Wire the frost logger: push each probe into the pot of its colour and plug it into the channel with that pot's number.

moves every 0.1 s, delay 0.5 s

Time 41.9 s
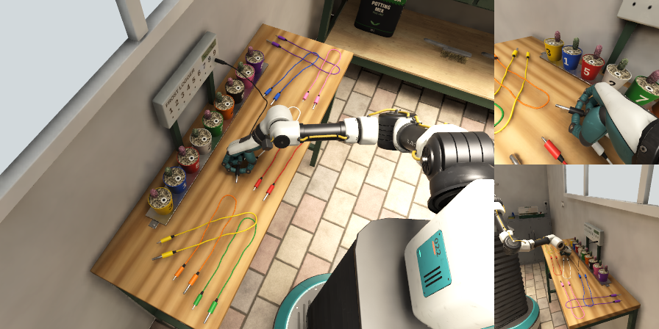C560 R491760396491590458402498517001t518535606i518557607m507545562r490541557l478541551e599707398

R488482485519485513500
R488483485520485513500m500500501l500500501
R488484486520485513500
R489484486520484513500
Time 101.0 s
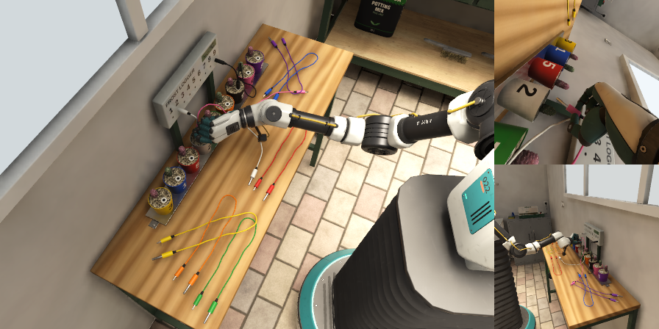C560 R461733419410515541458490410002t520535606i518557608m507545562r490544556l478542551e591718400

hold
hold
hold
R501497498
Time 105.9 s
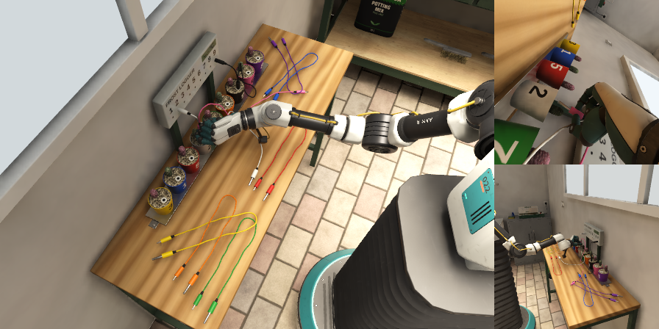C560 R462736420410518540458491410002t517535607i518557609m507545562r490543556l478542550e592717401

R505500498508500497500i503488492
R504503498506500498500
R502506498504500499500
R501507499
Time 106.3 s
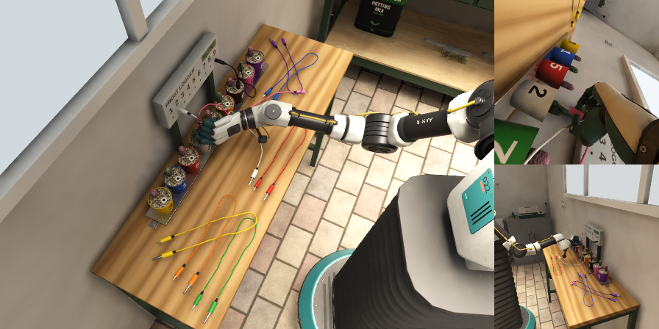C560 R462736420410517541458495409002t517535607i518557609m507545562r490543556l478542551e592718401

R501507499
R501508499
R501508498
hold
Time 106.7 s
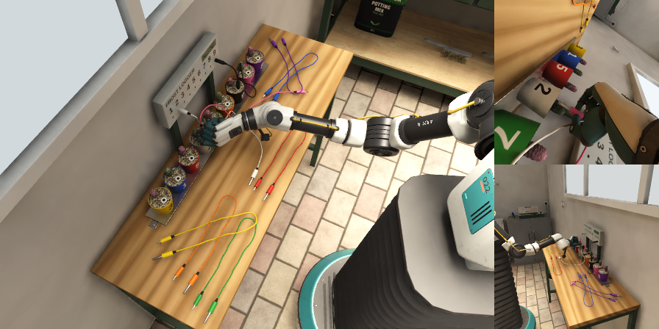C560 R463737420411516542458504409002t517535607i518557609m507545562r490543556l478541551e593719399

R501502499t503515492i503485491
Rt504517490i504483489
Rt504520488i504481487
R501502499t505524484i506477483
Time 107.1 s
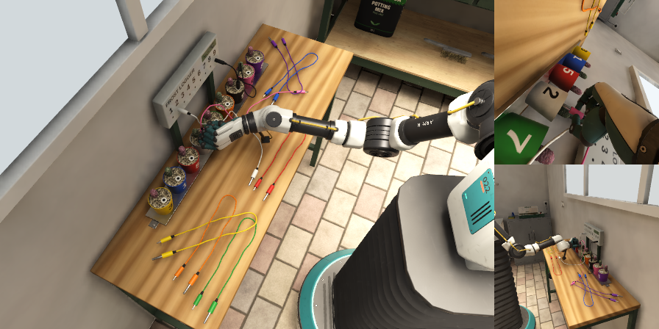C560 R463741420411516542458505409002t516535607i518557609m507545562r490543556l478541551e592719399

R501504499t506529479i507474478
R501507499i507473477
R501509499
R501509499
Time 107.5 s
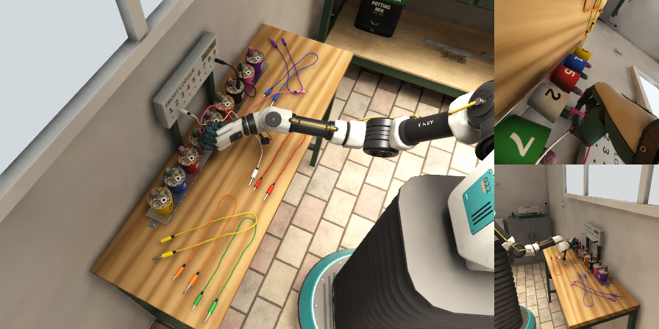C560 R463741420411516542458505409002t516535606i518557609m507545562r490543556l478541551e592719399

R501512499
R501514499
R501517499
R501519499
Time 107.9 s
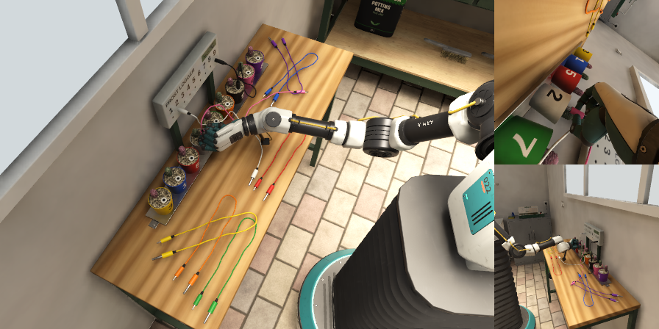C560 R463743420411516542458505409001t516536606i518557609m507545562r490543556l478541551e592719399

R501519498
R501515498
hold
hold
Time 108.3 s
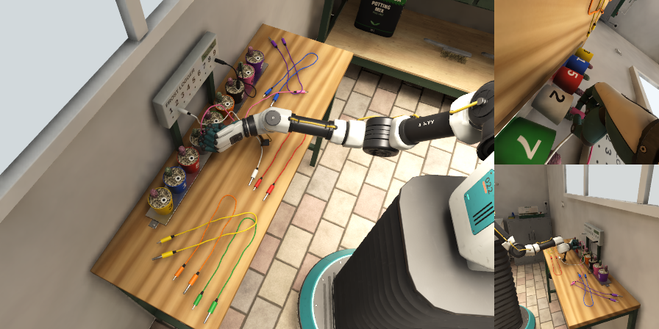C560 R464744420410515542458504409000t514536606i518557609m507545562r490543556l478541551e591718399

hold
R501512498
R501508498
R501504498
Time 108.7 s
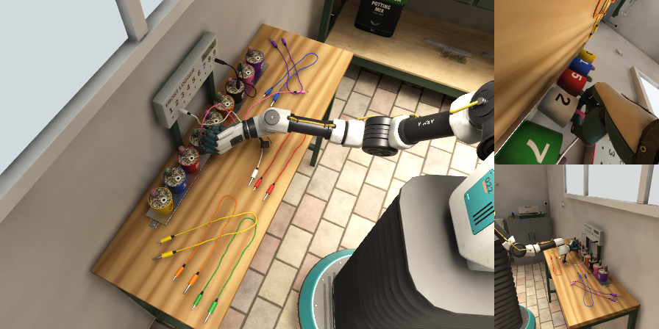C560 R464747420410514542458504409000t514536606i518558609m507545562r490543556l478541551e590718399

R501500498
R501497498
R501495498
R500493498
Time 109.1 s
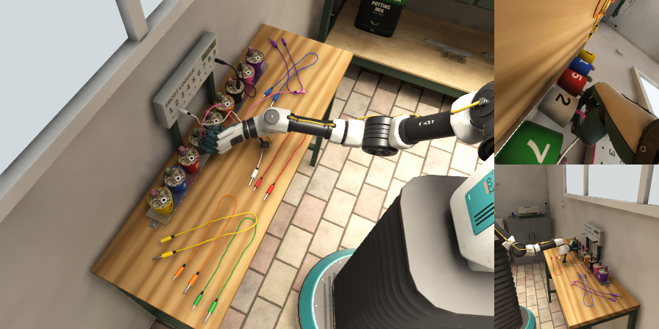C560 R464747420410515542458504409000t514536606i518558609m507545562r490543556l478541551e590718399

R500491498
R500489498
R500487498501500501500
R500486498
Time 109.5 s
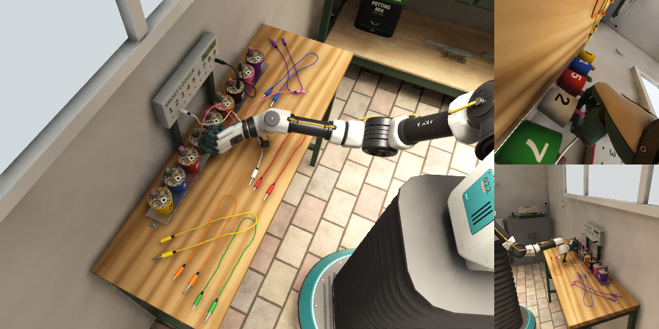C560 R464746420411516542458504409000t515536606i518557609m507545562r490543556l478541551e592719399

R500487498501500501500
R499487498501500501500
R500489498501500501500
R500493498
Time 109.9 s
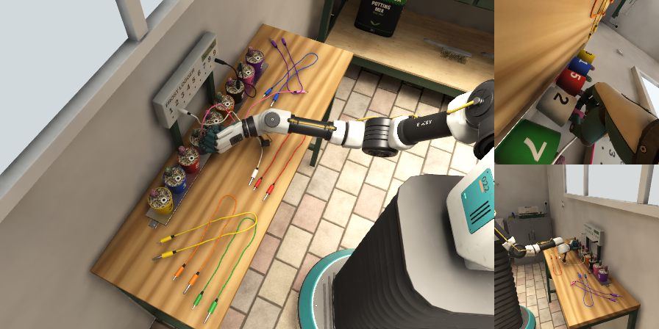C560 R464745420411517542458505409000t517536606i519557609m507545562r490543556l478541551e592719399

hold
Rt505525482i506475480r499500499l500501499
Rt505522486i505478484m500500498r499501498
Rt504518490i504481488m500501498l500501498
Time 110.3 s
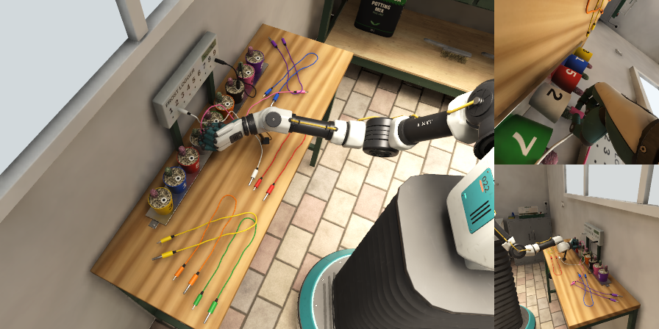C560 R463741420410515542458506409000t517536606i519557609m507545562r490543556l478541551e592719399

R501498499t504515492i503484490m500500499l500500499
Rl501500500
Rm500499501r500500501
hold
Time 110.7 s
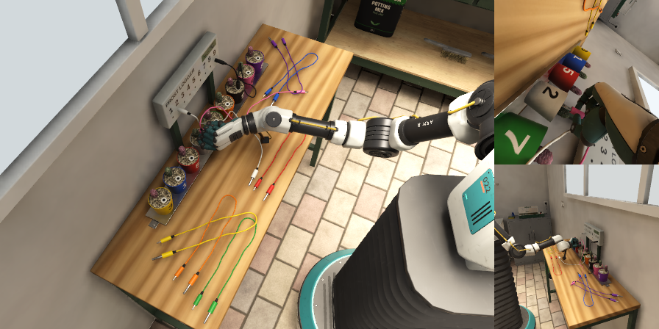C560 R463740419410514542458506409000t516536606i518557609m507545562r490544555l478542550e592719399

hold
R501494499
R501489499
R502487499
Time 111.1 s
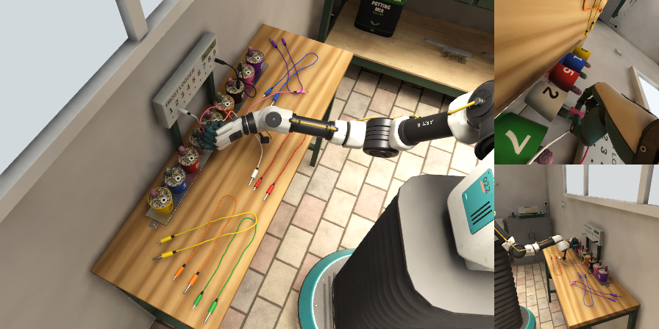C560 R463740420410515542458506409001t516535607i519557609m507545561r490544555l478543550e592719399

R504487497
R510487494
R517486490
R526484487
R533482485501501499500
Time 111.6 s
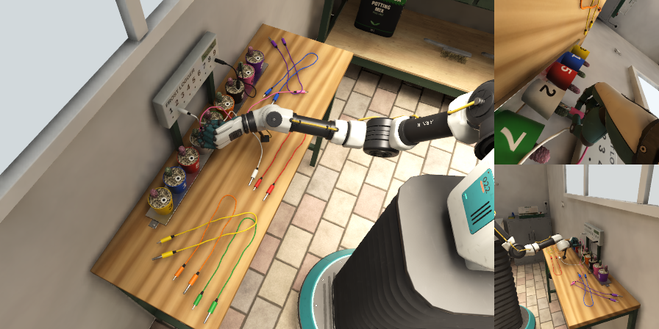C560 R463737420410514542458506409001t516535607i519557609m507545562r490544555l478543550e593719399

R539483489501504495500t503517490i503483489m500500501r500499500l500499501
R543485495500507490500t504520488i504481486
R543488504501511485500t504522486i504478484
R544490511501516481500t505525483i506476481
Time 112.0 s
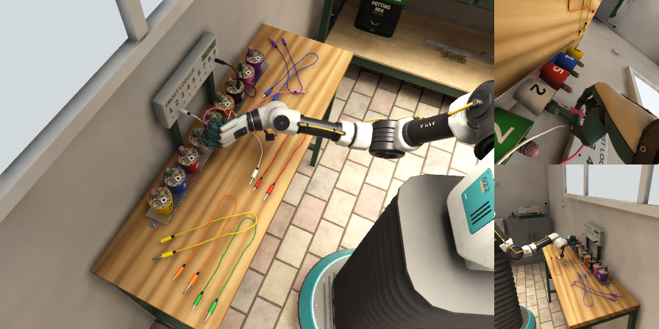C560 R470732416410515542458506409001t516535607i519557609m507545562r490544555l478543550e600722399

R544492515502520482500t506527481i507474479
R545493516503523485500t507529478i507472476
R547494516504525490500t506529478
R549494517505526494500
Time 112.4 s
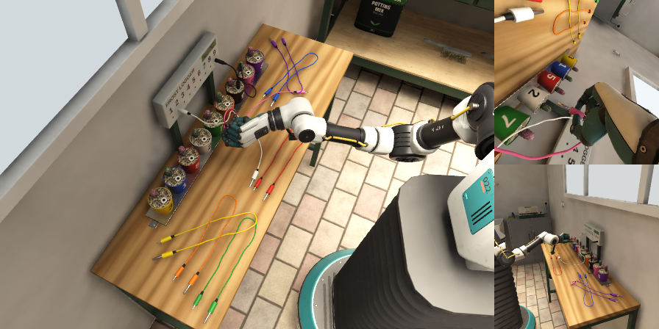C560 R488727415418526550452513414001t516535607i518557609m507545562r490543556l478542551e614725399

R551495518506525499500
R552496518507524504500
R552497519508521510500
R549496519508517515500
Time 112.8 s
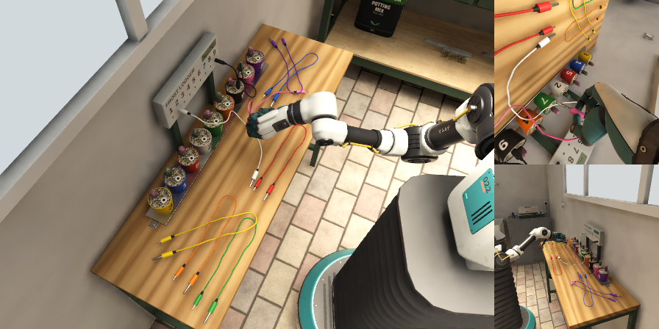C560 R511724424448539576429529436000t516536606i518558609m507545563r490543556l478542551e622727396

R544497516507512516500
R536498513506506516500
R530498511505503515500
R524498508503502513500
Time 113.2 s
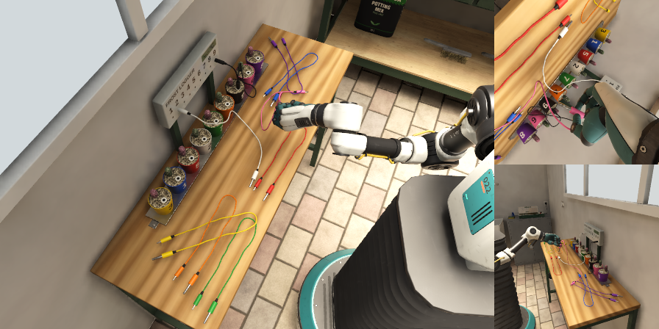C560 R530722432470530591412528462000t515536606i518558609m507545563r490543556l478542551e638726394

R517498505502501510500
R508499502501501506500
R501499500i507472476
Rt506524483i506475480m500500499r500501499l501501500
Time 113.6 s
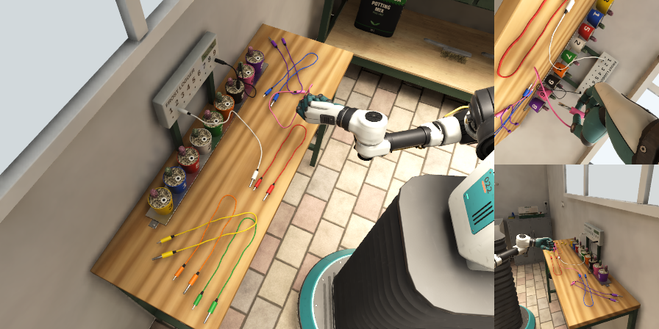C560 R548721438475516596404509474000t515536606i518558609m507545563r490543556l478542551e659709412

Rt505521486i505478484m500501498r500501498l500501499
Rt504517490i504482488
Rt503515492i503484490r500500499
R498500499m500500501r500500501
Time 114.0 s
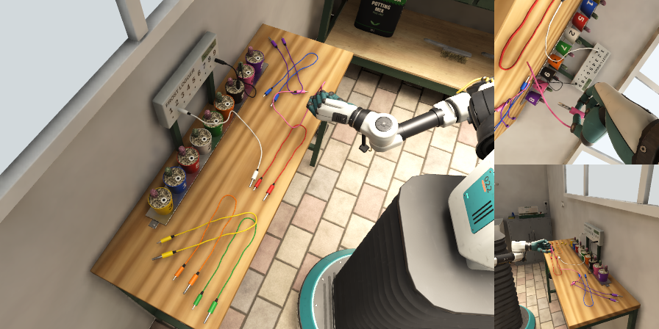C560 R552721440475512596403499475000t515536606i518558609m507545563r490543556l478542551e662701420

R497500499
R497500499m500499501l501499501
hold
hold
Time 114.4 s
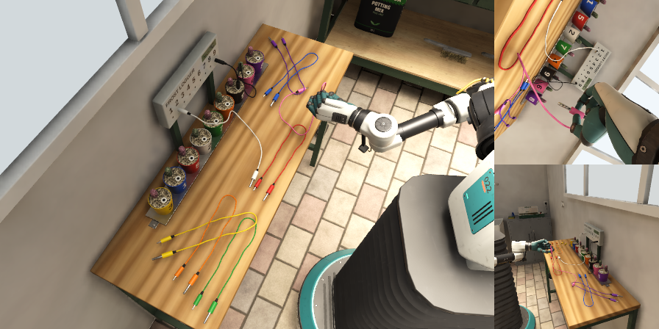C560 R552721440475512596403499475001t516536607i518557609m507546561r490544554l477543549e662701419

hold
hold
B499498502
B497495505
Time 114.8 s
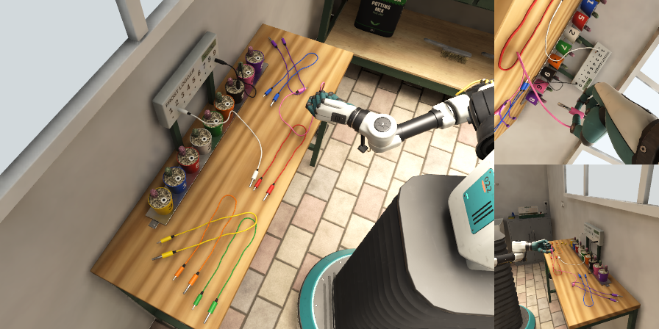C560 R552721440475512596403499475001t516536607i519557609m507545562r490544555l478542550e662702419

B495491509
B493486512
B491482515
B489479519
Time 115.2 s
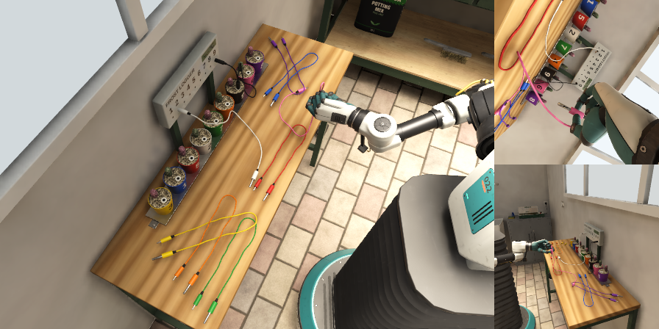C560 R552721440475512596403500475001t515536607i519557609m507545562r490544555l478542550e662702419

B488477522
B487474524
B486471526
B484467529
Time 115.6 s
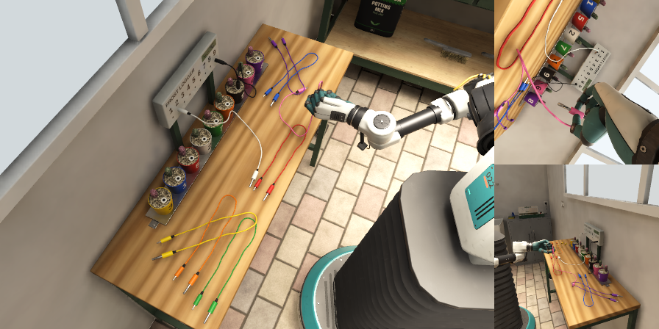C560 R551721444471512595404500471001t515536607i519557609m507545562r490544555l478542550e662701426

B483466531
B482465533
B482463534
B482463534
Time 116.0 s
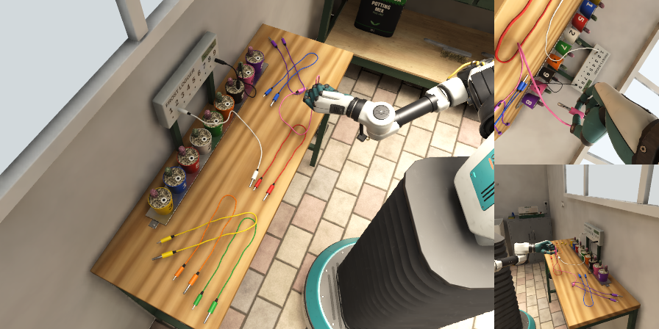C560 R548721448465512593407500464001t515536607i519557609m507545562r490544555l478542550e660701440

B481462534
B481462535
B482463533
B482463533
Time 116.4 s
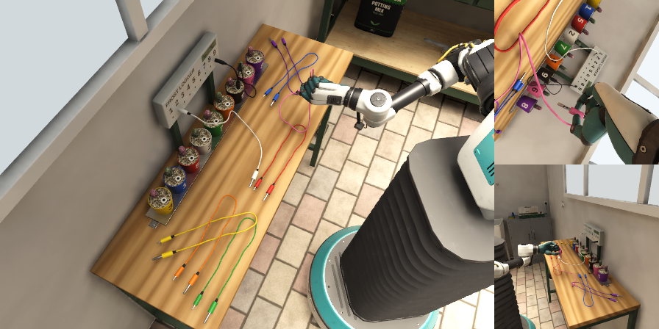C560 R545721456456512589411500455001t515536607i519557609m507545562r490544555l478542550e657701458

B483465532
B483466531
B484468529
B486471526
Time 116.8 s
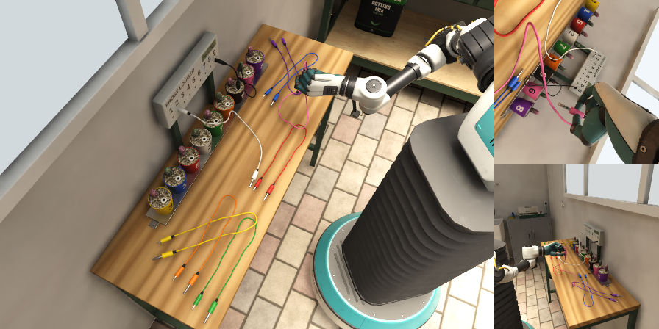C560 R540721463446512584416499446001t515536607i519557609m507545562r490544555l478542550e651702477

Rt505515491m500500501 B487474524
B488477521
B489480519
B492484515
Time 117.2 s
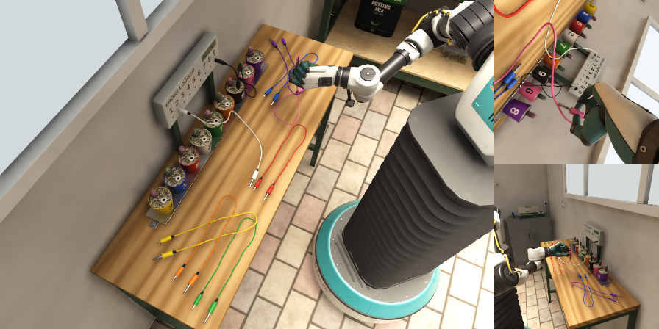C560 R535721469439512578421499438001t515536607i519557609m507545562r490544555l478542550e645702493

B494487512
B495491508
B497495504
hold
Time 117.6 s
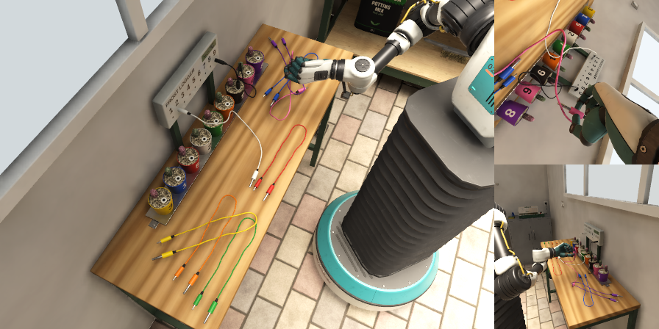C560 R531721473433512573426499433001t517535607i519557609m507545563r490544555l478542550e639702504

hold
hold
hold
hold
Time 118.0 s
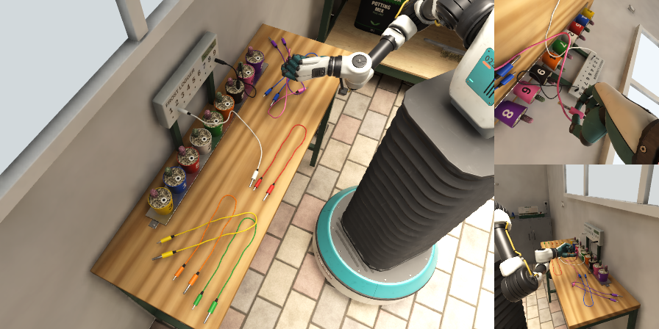C560 R530721475432512572427499431001t517535607i519557609m507545563r490544555l478542550e637702509

hold
hold
hold
hold
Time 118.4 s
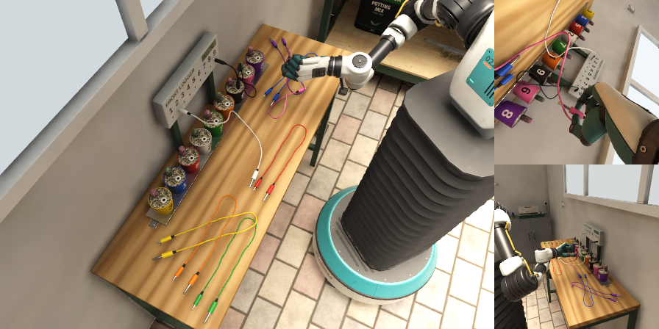C560 R530721474432512572427500431001t517535607i519557609m507545563r490544555l478542550e637702509

hold
hold
hold
hold
R489500504500500499500
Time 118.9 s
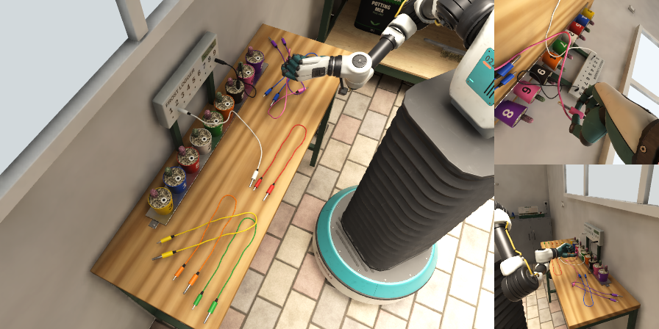C560 R530721474432512572427500431001t517535607i519557609m507545563r490544555l478542550e637702509

R477502510t502515492
R464504517500500498500t502514492i503486491
R457505520500500497500i502486491
R454506521t502515491i503485490
R457508520500500499500t503517490i504483489
R464512516500500499500t503519488i503481487
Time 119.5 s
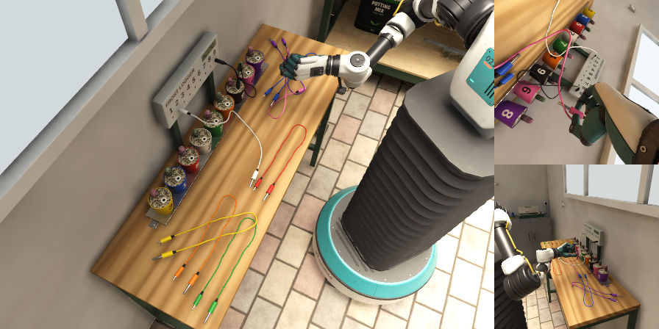C560 R525721477432512572427500431001t517535607i519557609m507545563r490544555l478542550e632699512

R471515513t504521487i504479485
R482518507t504523485i505478483
R492518502t505525483i506476481
R498511499t504524484i505477483
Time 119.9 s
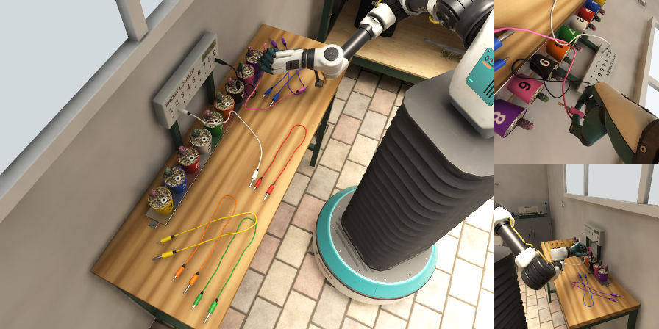C560 R507725486432514572427502431001t516535607i519557609m507545563r490544555l478542550e619696513

R500503499t504520488i505481487m500500499r500500499l500501500
Rt503515491i503485490m500501498l500501499
Rt503513493i503487492l500501500
Rm499500500l501500500
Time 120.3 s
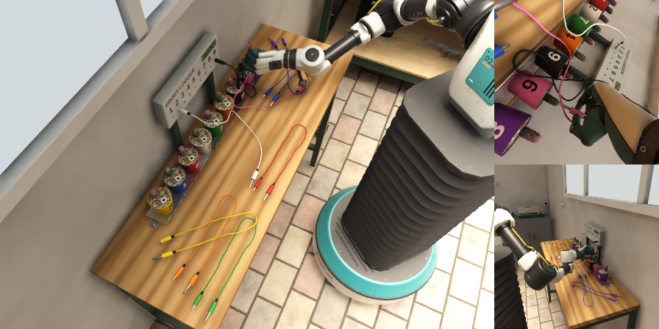C560 R498732490433515572427502432001t516535607i518557609m507545563r490544555l478542550e616704507

Rm500499501
hold
hold
hold
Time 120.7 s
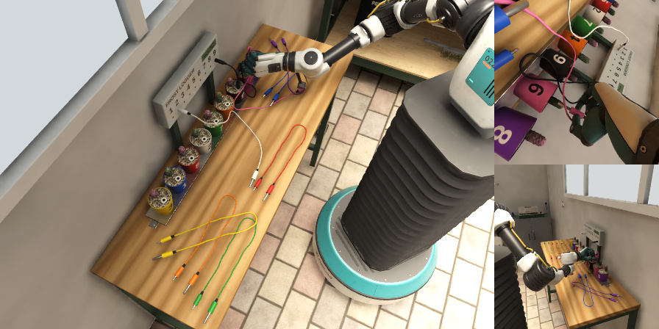C560 R498734491432515572427502431001t516535607i518557609m507546561r490544555l477543550e617704506

R501503498499500499500
R502508498
R501510499
R500509499500500499500
R500509499
R500508499
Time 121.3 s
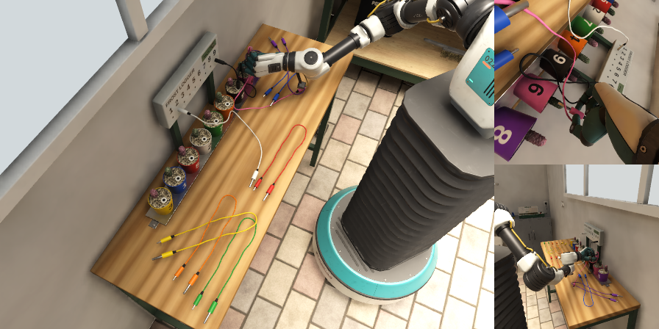C560 R499734490432516572427502431001t516535607i518557609m507545562r490544555l478542550e617705506

R500509499
R500509499
R500505499
Rt503515491i503484490r500500501l500499501
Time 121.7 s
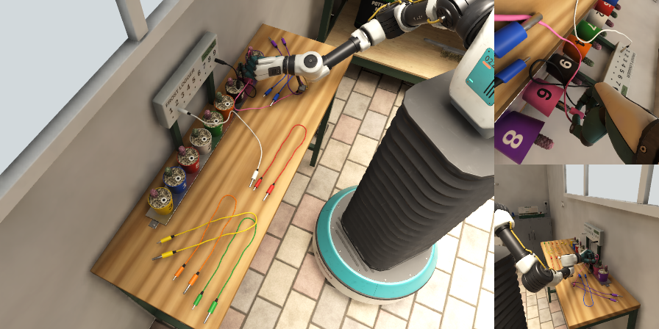C560 R499739490433517572427503431001t516535607i518557609m507545562r490544555l478542550e618707504

R500502499t504518490i504482488m500500501
Rt504520488i504480486
Rt504522486i504479484
Rt505524484i505477482
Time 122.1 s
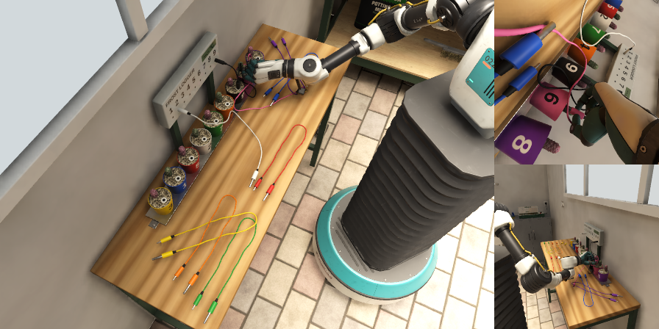C560 R499742490433516572427503431001t516535607i518557609m507545562r490544555l478542550e618709502

R501501499t506528479i507473477
R501504499t506529478i507472476
R501507499
R501508499
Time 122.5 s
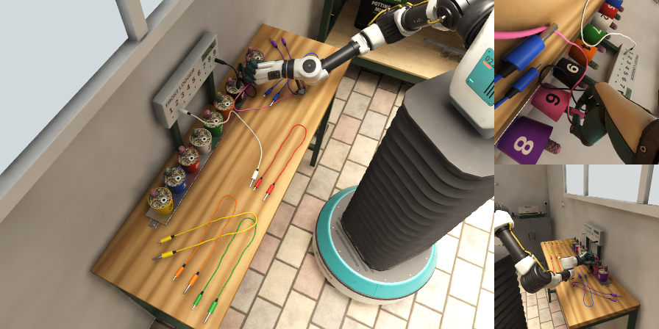C560 R498742490433517572427503431001t516535607i519557609m507545563r490544556l478541551e618709502

R501511499
R501514499
R501516499
R501517500
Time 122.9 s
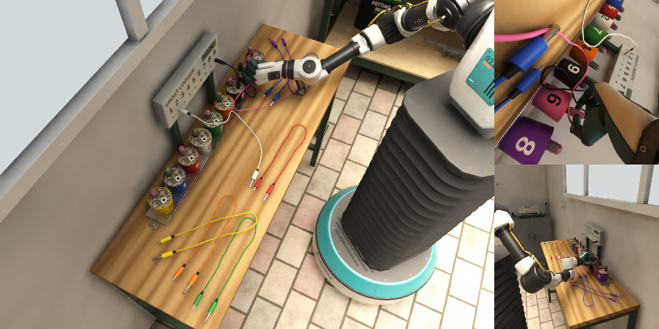C560 R498743490432516572427502431000t515536607i518557609m507545563r490544556l478541551e618710501

R501517500t510529477i508471475
R501513500500500499500
R501513500
hold
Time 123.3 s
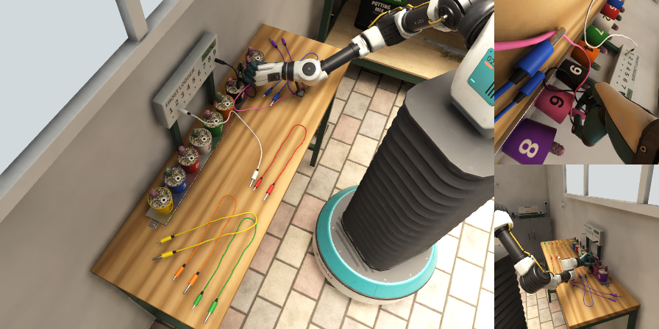C560 R498745490432516572427502431000t512536607i518558610m507545563r490544556l478541551e617711500

hold
R501506500500500499500
R501501500t508522486i505478483m500499502r500499502l501500501
R501500500500500500500t507507495i502493493m500499506r500498506l501498505
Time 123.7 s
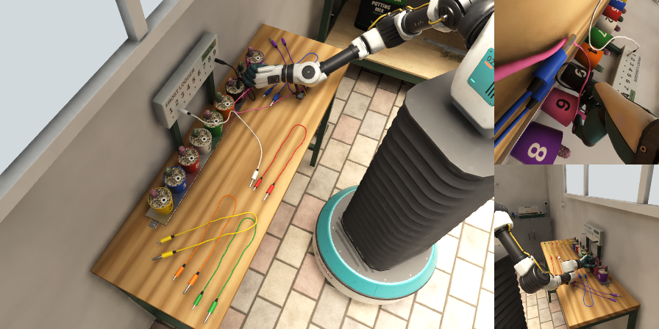C560 R498748491432516572428501431000t512536607i518558610m507545563r490544556l478541551e617712499

R501500500t505494500i499506498m500499510l501498507
Rt505492500i499508498m500500509l501498506
R502499499t504492501i499508499m500500502r500500502
R504494496t503494501i499506500m499500502r500500502l500500502
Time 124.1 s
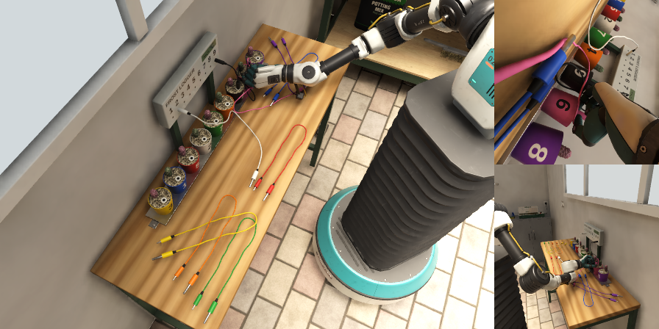C560 R498748491432517571428500431000t512536607i518558610m507545563r490543556l478541551e617711500

R506489492t502496501r500500502
R508487490t500499500i500501501m500500502r500500502l500500501
R509485489t499502500i500498501
R510483487r500499501
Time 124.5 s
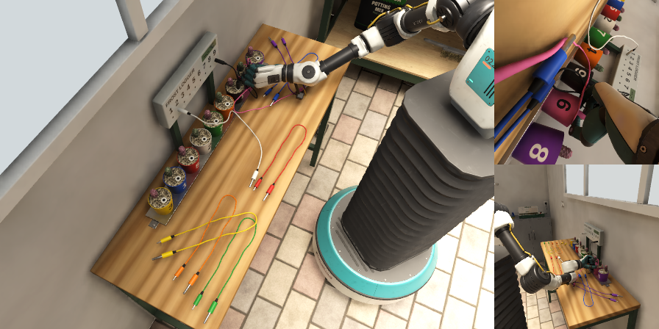C560 R499748491432517571428500431010t517529606i518564607m507544573r490542562l479539558e618711500

R511483487i500498500r500499501
R508488491
hold
hold
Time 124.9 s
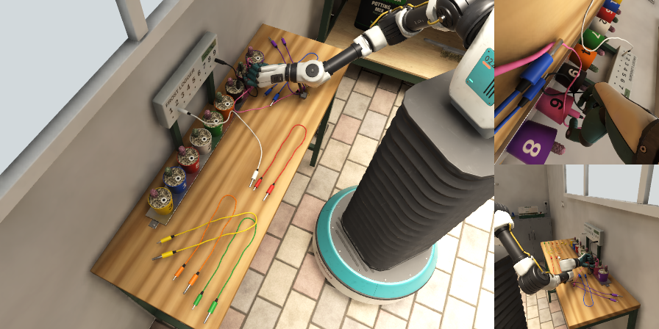C560 R502743488432517571428500431014t518527607i517567608m506543574r490542565l479539559e620710501

hold
hold
B500501500
B504506497
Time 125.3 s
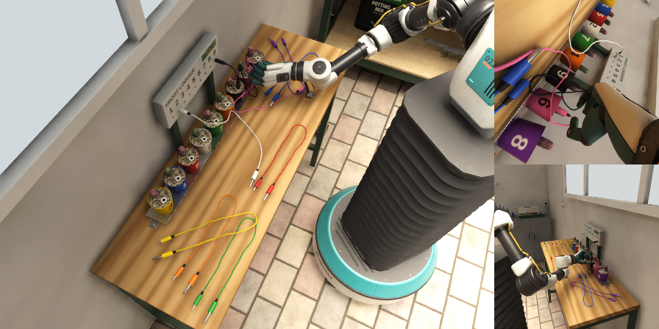C560 R505739485432517571428500431011t518528607i517565608m506543574r490541565l479539559e623709502

B510515491
B516526484
B522536478
B527544474
B531549471
B533552469
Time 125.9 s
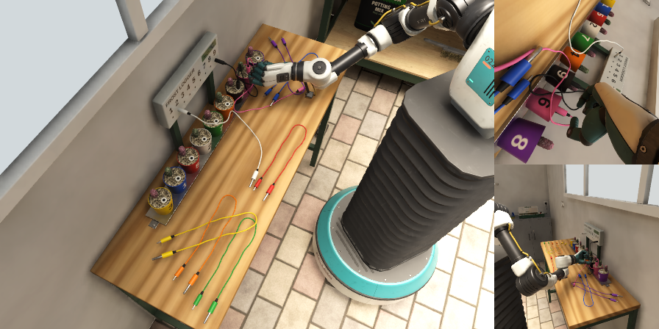C560 R506739484432517572427500431011t518528607i517565608m506543574r490541565l479539559e623709499

B534553468
B532551469
R499499500 B529547472
B525540476
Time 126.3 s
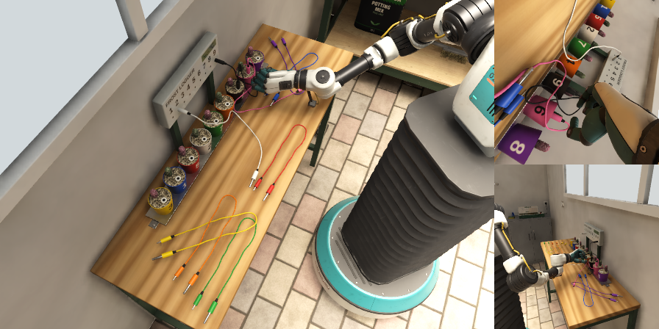C560 R509739474438517576423500437011t518528607i517565608m506543574r490541565l479539559e628710479

B520532481
B515523486
B508512493
hold
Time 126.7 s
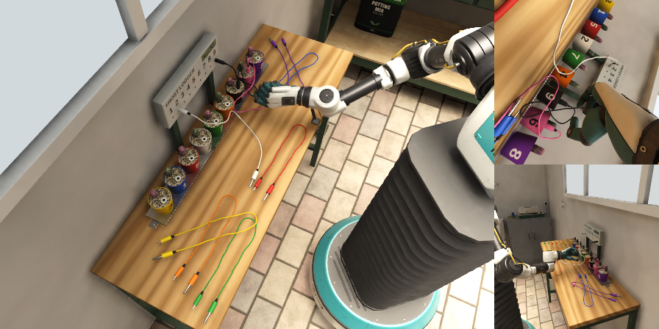C560 R512739458446517582416500445011t518528607i517565608m506543574r490541565l479539559e631709455

hold
hold
hold
hold
